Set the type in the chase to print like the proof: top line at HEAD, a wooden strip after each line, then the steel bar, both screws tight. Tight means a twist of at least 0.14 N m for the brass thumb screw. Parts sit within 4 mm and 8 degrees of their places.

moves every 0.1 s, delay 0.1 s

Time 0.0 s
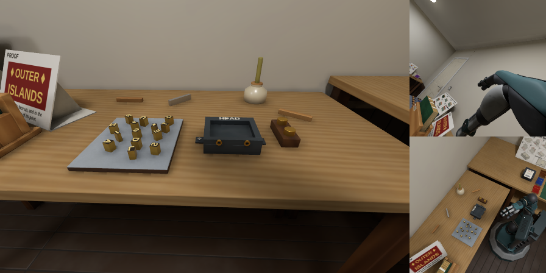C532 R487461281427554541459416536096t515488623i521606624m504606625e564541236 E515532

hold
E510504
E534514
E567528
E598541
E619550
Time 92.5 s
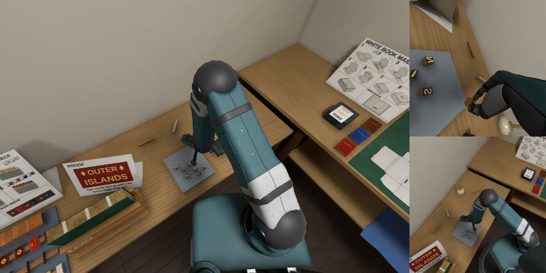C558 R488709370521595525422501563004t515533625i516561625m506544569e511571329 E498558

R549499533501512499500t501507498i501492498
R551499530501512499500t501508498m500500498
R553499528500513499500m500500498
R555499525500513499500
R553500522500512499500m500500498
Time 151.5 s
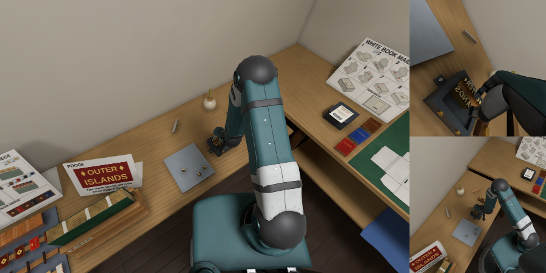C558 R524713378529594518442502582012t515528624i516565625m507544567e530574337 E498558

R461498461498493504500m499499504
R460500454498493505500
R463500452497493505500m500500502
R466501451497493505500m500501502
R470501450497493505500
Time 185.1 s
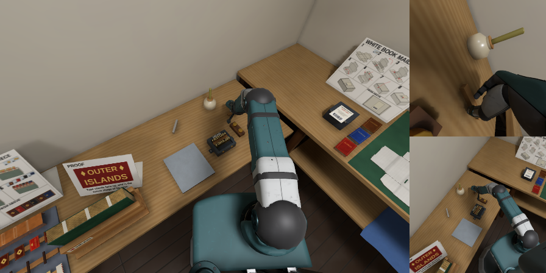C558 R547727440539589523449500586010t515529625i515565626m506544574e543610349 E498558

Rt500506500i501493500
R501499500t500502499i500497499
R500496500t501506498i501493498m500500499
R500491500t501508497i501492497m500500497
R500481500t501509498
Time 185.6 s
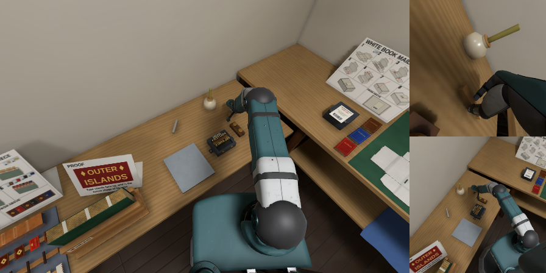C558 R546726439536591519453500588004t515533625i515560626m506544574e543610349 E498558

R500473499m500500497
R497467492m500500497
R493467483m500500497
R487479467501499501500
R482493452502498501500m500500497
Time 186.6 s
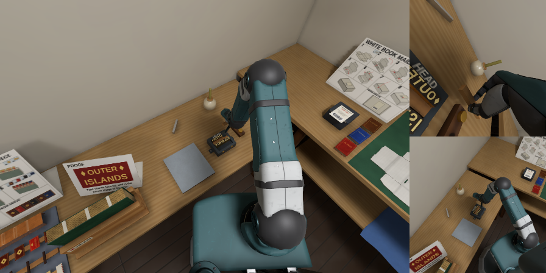C558 R534710402532591526448494585004t515534625i516560626m507544565e537578340 E498558

R487501444502497501500
R489501445502497501500
R491501448502498502500
R494507462
R497513478500499501500
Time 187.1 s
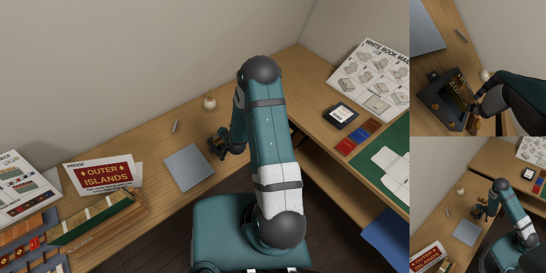C558 R529710376529591531445489583004t515534625i516560626m507544565e533576339 E498558

R499510491
hold
R500501499
hold
hold
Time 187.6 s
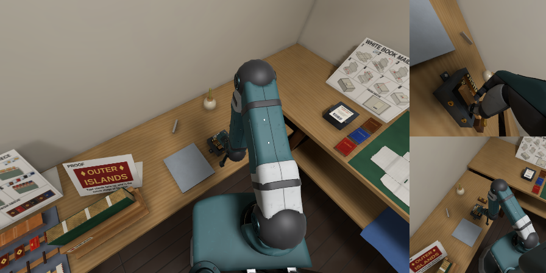C558 R528714372528591531445489583004t515534625i516560626m507544565e531580340 E498558

R499504499501499500500
R499509498503499499500
R500509499
R500507499
R501504500
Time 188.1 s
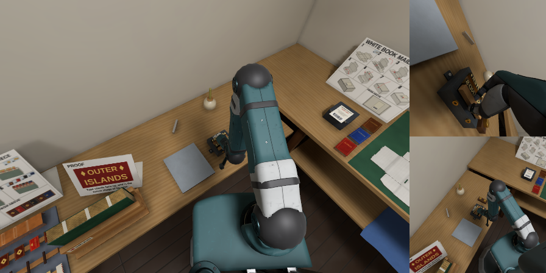C558 R528717372528590534444487582004t515534625i516560626m507544565e531584342 E498558

hold
R500501500500500500500
R499501499
hold
hold
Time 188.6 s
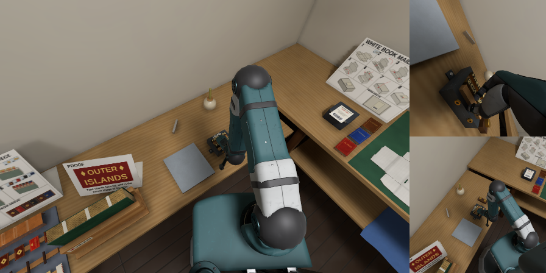C558 R528718372528590534444487582004t515534625i516560626m507544565e531585343 E498558

R500500500
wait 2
R500500499t500504499i500496499
R501500498502500500500t499500500i500499500
R502498497510501502500t500498500i500502500
R502496497517502504500t500496500i500504500
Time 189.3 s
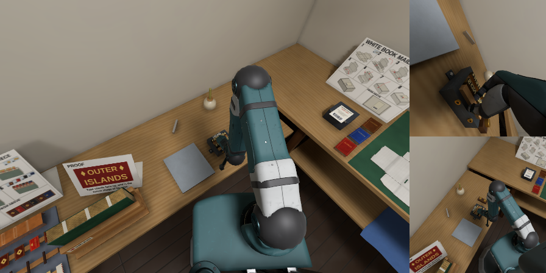C558 R528718371528589535444486581005t515533625i515561626m507544565e531586343 E498558

R501497499520502506500t501493499i500507499m500500502
R499499501519502506500t500495500i499505500
R498501503514501505500i500502500m500497505
R498503504509501504500m500498505
R497502504t500501500i500499500
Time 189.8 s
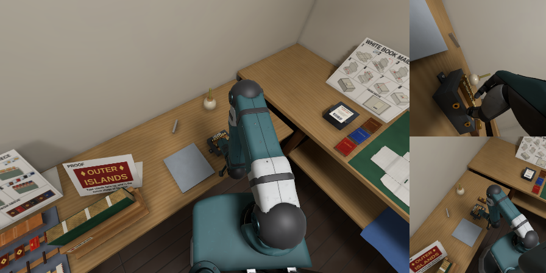C558 R528716372522577559449457575014t515526625i515567626m507543568e530602347 E498558

R497502504m500500502
R497503504500500500500m500500502
R498503503
R498502503500500500500t502499500m499501501
R497502504500500501500t502498500m499501501
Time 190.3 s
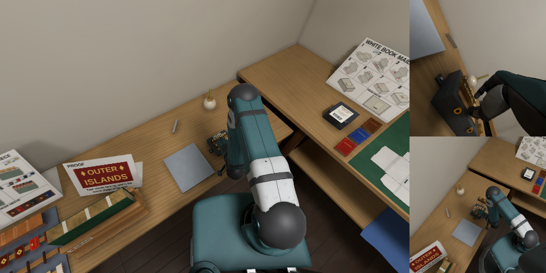C558 R526717374520576562450453573011t514529624i515567626m507542572e530604347 E498558

hold
Rm500501501
Rt503497500m500501501
hold
Rt503499500i500498499
R500501499t503499501i500499500
R501500498500500499500
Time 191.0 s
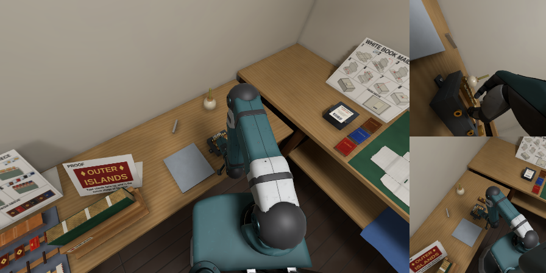C558 R526718375519576562450453573011t514528623i515566625m506543574e529604347 E498558

R502497498497500498500
R501493499494500498500t502498501
R500490501489499496500t500499501
R498488504485498495500t499500500
R492485508488497497500
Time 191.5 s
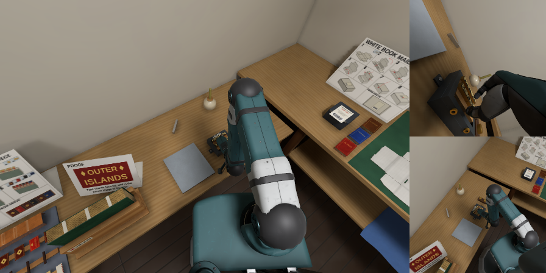C558 R526715375523582553447465577013t516527625i515566626m506543574e530591345 E498558

R485485514494497499500
R473491524495495499500t499501500
R462497532493493499500
R454500535493492499500
R451501533493492499500
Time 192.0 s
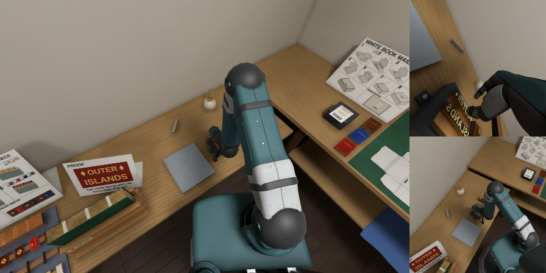C558 R512711386521588543439478576011t515528625i515566626m506543574e522581339 E498558

R448501530493492499500
R446501528493492499500
R443501525493492499500
R441500523493492498500
R439500521493492498500
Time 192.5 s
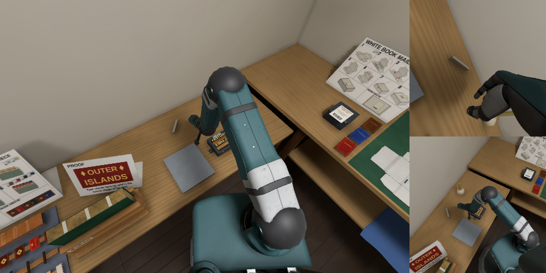C558 R484712402518593533427490568011t515528625i515566626m506543574e510584336 E498558

R439502518494493498500
R445510513495494498500
R454519509496495499500
R471524504498497499500
R487524501499498500500
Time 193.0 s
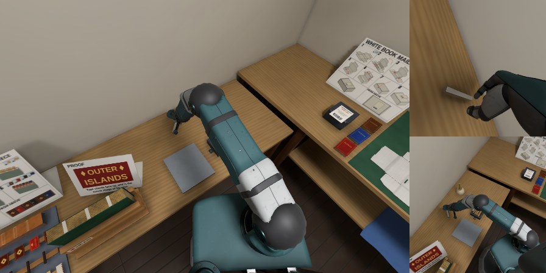C558 R457716410519595526420499560011t515528625i515566626m506543574e500596335 E498558

R496515499
R499505499
hold
hold
R499507498
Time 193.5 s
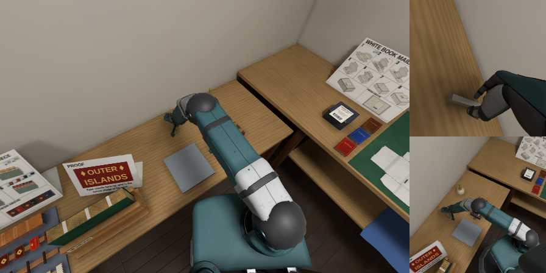C558 R454723410519595525419500559011t515528625i515566626m506543574e498603336 E498558

R499513497499501501500
R500509499494510505500
R501503502489519510500
R502500503487526515500
R503499503487530517500
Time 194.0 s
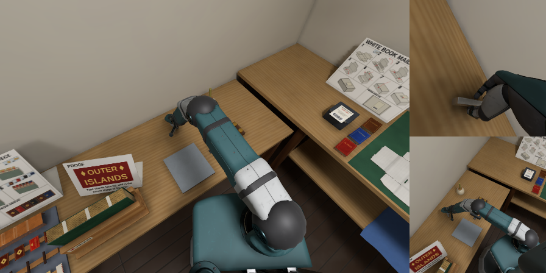C558 R453727410512599511432500573011t515528625i515566626m506543574e499607337 E498558

R504499502488531519500
R504500502491530520500
R505500501494527520500
R504500500496521516500t501500499
R501500500499503503500
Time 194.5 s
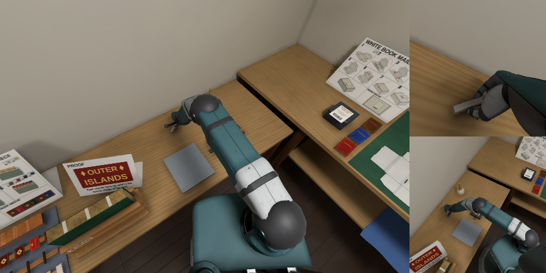C558 R454726410479598496477499597012t514528625i515566626m506543574e501606338 E498558

R498500500503485489500i500499499
R496500500506475481500t501501500
R496499499508470479500
R497499498511469480500
R497500497513469482500i500500501
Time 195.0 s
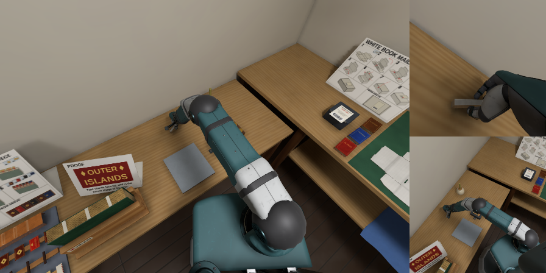C558 R454726410502600502447500585011t515529624i516565625m506544574e500607337 E498558

R497501496514472484500
R498501496513476487500
R499500498508486493500
R500500500503496498500
hold
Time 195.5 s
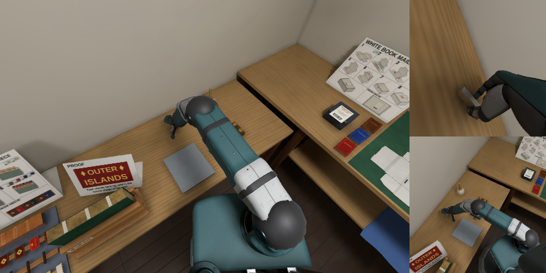C558 R453727409519595526418500558011t515529624i516565626m506544574e498606336 E498558

hold
R500500499504495497500t500504500i500494499
R500500498507490495500
R499499498506493496500t500504500i500495500
Rt499503500i500496500
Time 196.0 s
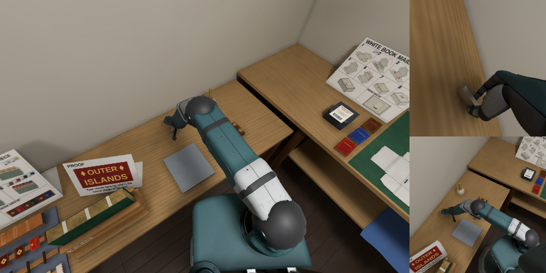C558 R453727409520592533414500551006t515531624i516561625m506544574e497606336 E498558

R500500500t499503500i500496500
R500500500499501501500t500504500
R501500501493508504500t500502499
R501499503489515507500t501508497i502491496m500500498
R501500502492511506500t502514495i503485494m500500497
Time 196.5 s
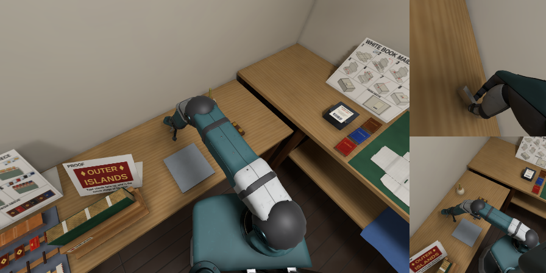C558 R453726409519594528417500556002t515534624i516558626m506544574e498606336 E498558

Rt502516495i503484494m500500497
Rm500500497
R500500500500500500500m500500497
Rt502511496i501489495
Rt500504499i500496499m500500501
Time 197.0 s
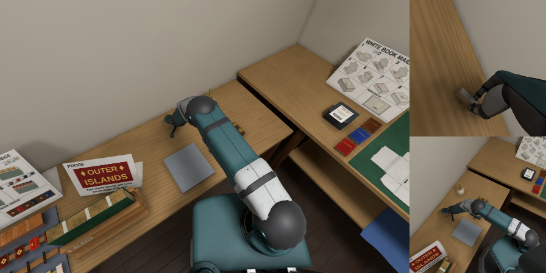C558 R453726409517596522421500562000t515535624i517556625m506544569e498606336 E498558

Rt500499500i500501500m500500502
Rt500497500i500503500
Ri500503500
hold
Ri500502500m500500501
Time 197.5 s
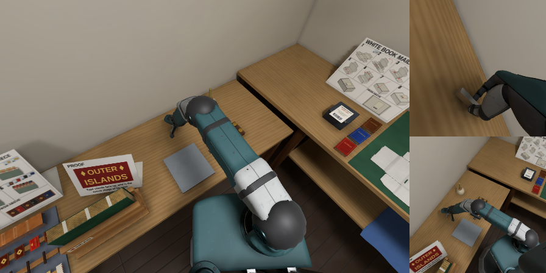C558 R453726409517596522421500562005t514532624i517559625m506544571e498606336 E498558

Ri499502500m500500502
Ri499502500
Ri499502500m500500502
hold
R500499500501499499500t501504500i500496500
R500500498505492496500i500496500m500500501
R500501497510487493500i500496500
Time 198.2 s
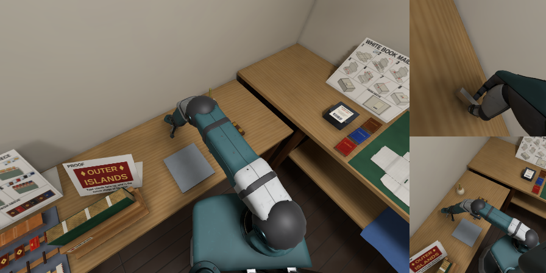C558 R453726409519595526418500557003t515534624i516559625m506544574e498606336 E498558

R500501498508490495500t500498500i500496500
R500500499502498499500t500502499i500497499
R500500501495507504500t501509497i502491496m500500497
R501499502490513506500t502516495i503486494
R501499502493510504500t502516495m500500497
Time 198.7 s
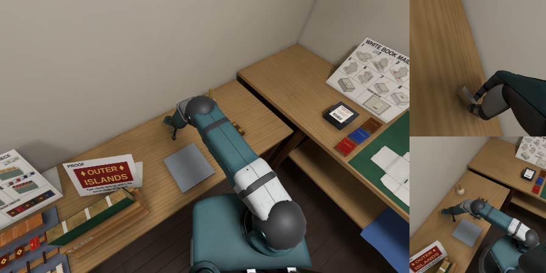C558 R453727409519594528417500556001t515534624i516557625m506544573e498606336 E498558

Ri502487495m500500497
Rm500500497
R500500500500500500500m500500497
Rt501511496i501490496
Rt500504499i500496499m500500501
Rt500499500i500501500
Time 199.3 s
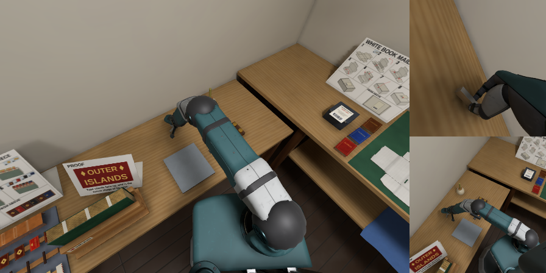C558 R453726409517596523421500561001t515535624i517557625m506544568e498606336 E498558

Rt500498500i500502500
hold
hold
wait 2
R500500498504494497500t500503501i499498501m500499505
R500500497507490495500
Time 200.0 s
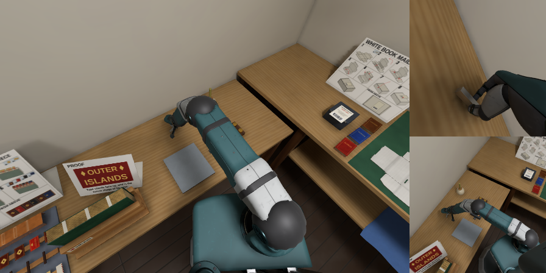C558 R453726409517596523421500561004t515533624i517559625m506544570e498606336 E498558

R500500498505493496500t500504500i499500500
R500500500502497499500i501496499
R500499500t501509497i502490497m500500498
R500497500500500500500t502515495i503484494m500500497
R500494500t502517494i503482493m500500497
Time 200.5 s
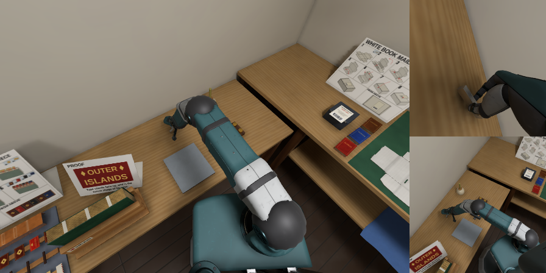C558 R453726409520593531415500553001t515535625i516558626m506543574e497605336 E498558

R500489500m500500497
R500481500m500500497
R502472500m500500497
R512467498500501500500m500500497
R524468495499503500500
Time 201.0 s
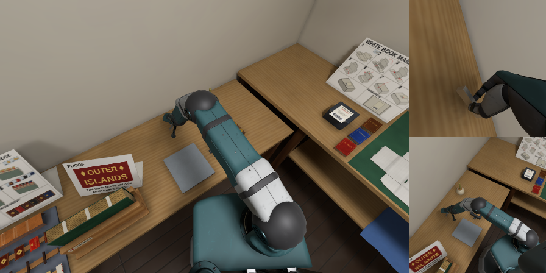C558 R454716409520593532415500553000t515536624i517557625m506543568e499594334 E498558

R541480491499505499500m500500497
R555493487499507499500
R559499484498508499500m500500497
R559499482498508499500
R557499480498508499500
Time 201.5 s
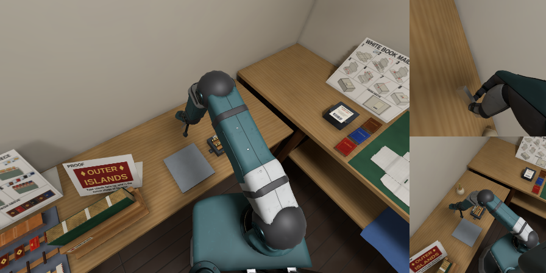C558 R476709403523593528421502561000t515536624i517557625m506544565e508582334 E498558

R556500477498508499500t502517494m500501499
R554500475498508499500
R552500473498508499500
R549499471499508499500
R547500470499508499500
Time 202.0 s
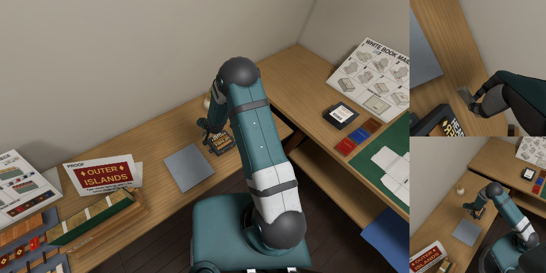C558 R508709388529593521432505574000t515536624i517557625m507544563e523572335 E498558

R544500468498508499500
R540501468498508499500
R530506477499506499500
R518511486499503499500
R508509494
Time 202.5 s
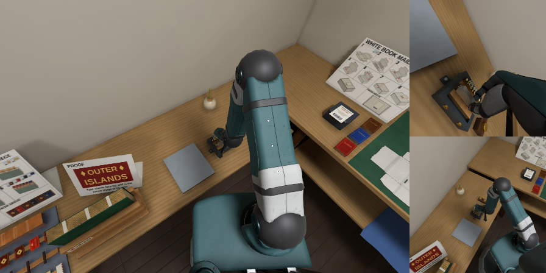C558 R526710373531594516442506581000t515536624i517557625m507544563e531570335 E498558

R503503499
hold
hold
R501504499502501501500
R501508497503502502500
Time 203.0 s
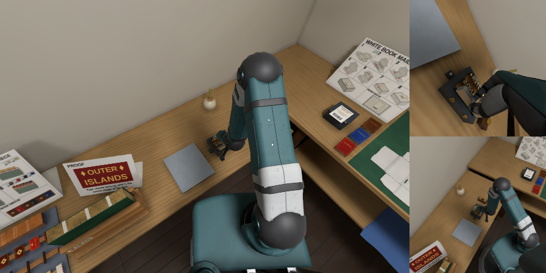C558 R528713371532594515443507582000t515536624i517557625m507544563e532572337 E498558

R501508497
R500506499
R499503502
R498501503
R498500504
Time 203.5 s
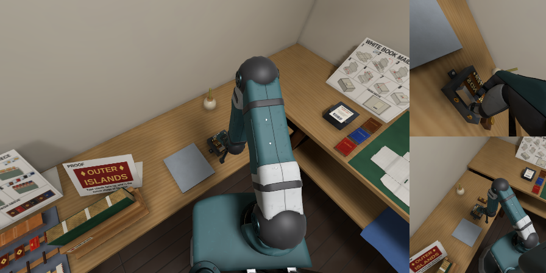C558 R529716371531594516444504583000t515536624i517557625m507544563e532576339 E498558

R499499504
R499500503
hold
R499501500502501501500
R498501498503501501500
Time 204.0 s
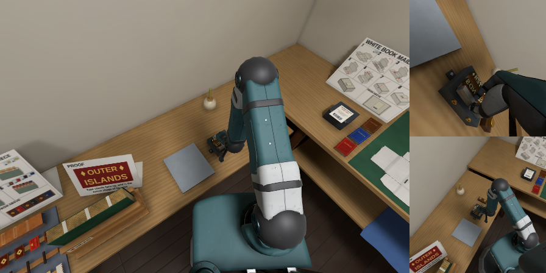C558 R528717373531594516444504583000t515536624i517557625m507544563e531577339 E498558

R499501498503500501500
R500502498503500501500
R500503498504500501500t504517494
R500503498
R500501499501500500500
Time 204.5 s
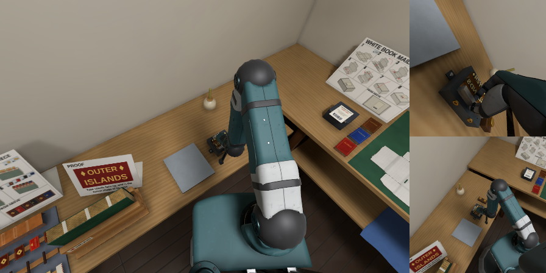C558 R528718372529593522445498583000t515536624i517557625m507544563e531580340 E498558

hold
hold
R500501497t502509497i501492497
R501501496t499500500i500499500
Rt500498500i500502500
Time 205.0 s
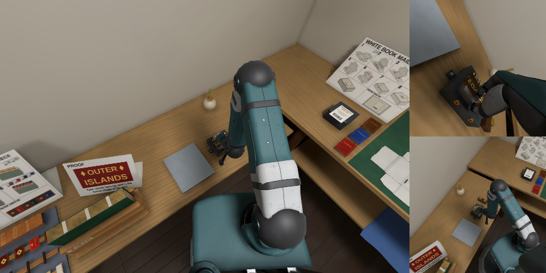C558 R528719372529593523445497583001t515535624i517558626m507544563e531581341 E498558

R501498498500500500500t500496500i500503500
R501492499t500492500i499507499m500500502
R500486500i499508499m500497504
R500485500t500496500i499505500m500499507
R500486500m500500504
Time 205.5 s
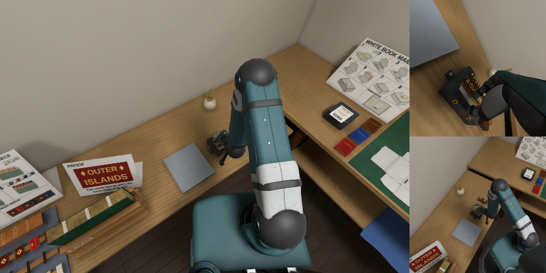C558 R528714371529593523445497583012t515527624i516566625m507543566e532576339 E498558

R500492500m500500503
Ri500499500m500500502
Rm500500502
Rm500500502
Rm500500502 B499500500
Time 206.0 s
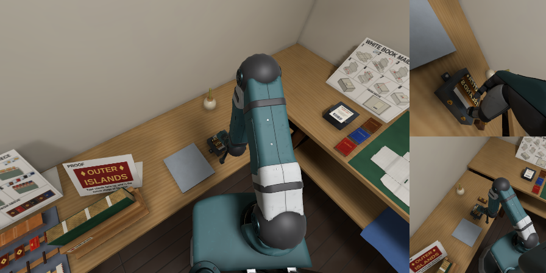C558 R528712371529593523445497583013t515527624i516567626m507543571e532574337 E498558

Rm500500502 B491500500
B478500500
Rm500501502 B463500499
B452500497
B447500497
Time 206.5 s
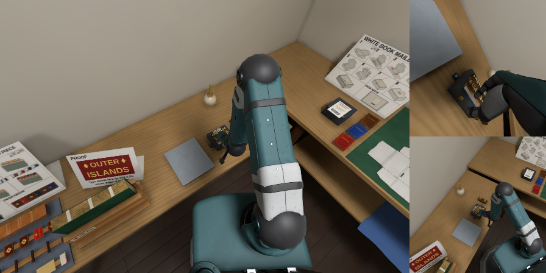C558 R528712371529593523445497583013t515527624i516567626m507543574e532574340 E498558

B447500498
B452500499
B462500499
B476500499
hold
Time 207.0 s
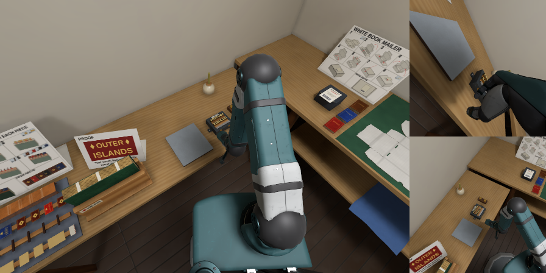C558 R528711372529593523445496583013t515527624i516567626m507544574e532574340 E498558

hold
hold
hold
hold
hold
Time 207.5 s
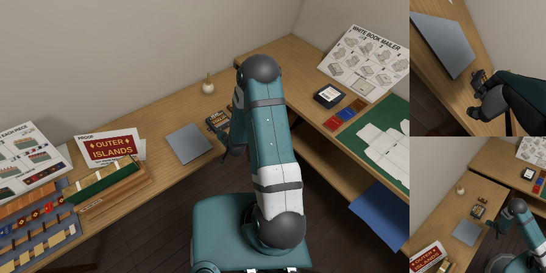C558 R528711371529593523445497583013t515527624i516567626m507544574e532574338 E498558

hold
hold
hold
R502494509500501500500t500495500i499505500
R504490521499503501500
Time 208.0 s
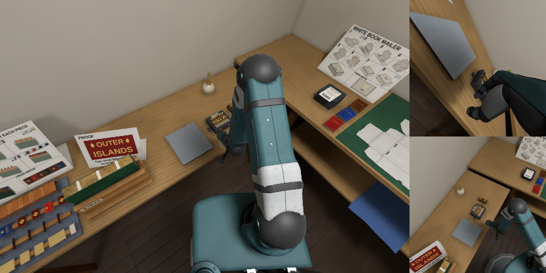C558 R528711372529593523445497583013t515527624i516567626m507544574e532574338 E498558

R507493537498505502500
R511499550498506502500
R514501556498507502500i500501500
R516501556498507502500
R518501555499507502500
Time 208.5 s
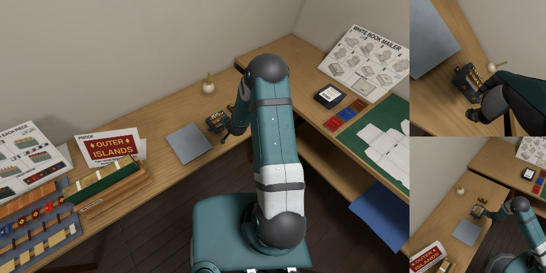C558 R534709395528595516454498589020t515522624i515572626m507544574e536574338 E498558

R520501555499507502500
R522501555499508502500
R523502554499507503500
R524504552499507502500
R523508547499506502500
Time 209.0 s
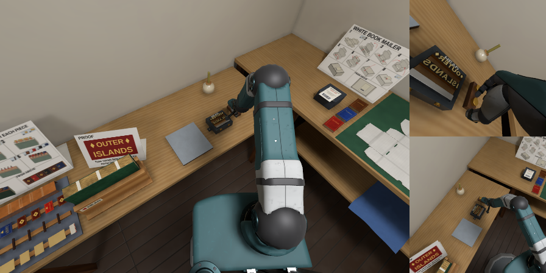C558 R546711428526596508468500595021t515522624i515572626m507544574e544589345 E498558

R516515531500504501500
R508519514501502501500
R503513504
R500504501501500500500
hold
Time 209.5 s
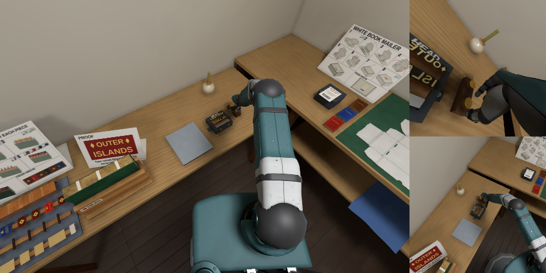C558 R551717437524597507473500596021t515522624i515572626m507544574e546600348 E498558

hold
R500507500
R499512500
R499512500
R500508500
hold
